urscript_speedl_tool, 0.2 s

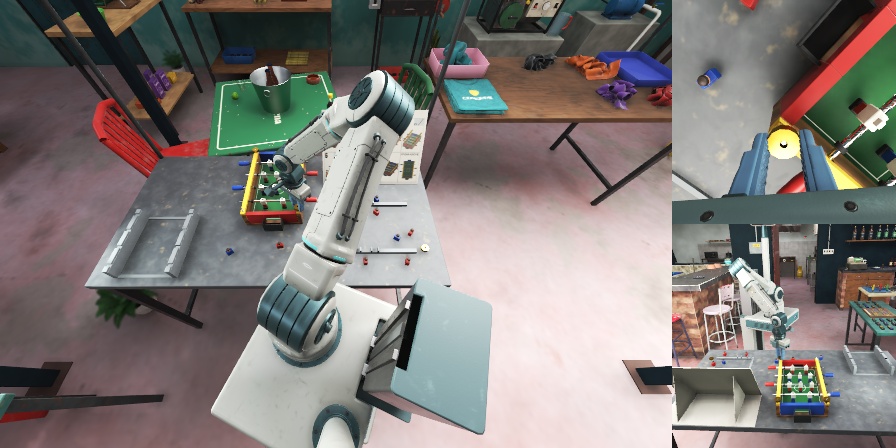R -140 707 557, 0 100 -1, -76 0 65, 25. Base. Head -67 56. Camera 812, 0 83 56, 100 0 0

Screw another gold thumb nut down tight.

speedl(in_tool([0.002, 0.001, 0.000, 0.00, -0.01, 2.17]), a=5)
rq_move(220)
set_base([0.000, 0.000, 0.00])
set_head([0.00, 0.00])
